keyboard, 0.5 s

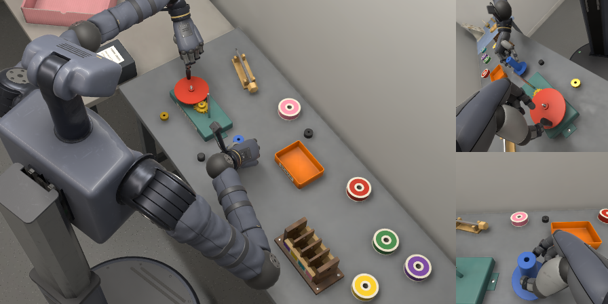R 32 1653 1087, -22 77 60, 95 2 32, 17, tips 15 24 124, 15 69 125, 6 45 63, -10 43 55, -22 42 50. L -131 1586 1350, 0 100 0, -38 0 93, 16, tips 15 -25 125, 15 -68 126, 7 -43 74, -10 -40 66, -21 -39 60. Base. Camera 1732, 0 84 54, 100 0 0

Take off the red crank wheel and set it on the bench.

R> z11 thumb 0 -8 0 index 0 8 0 middle 0 -1 6 ring 0 -2 6 little 0 -1 4
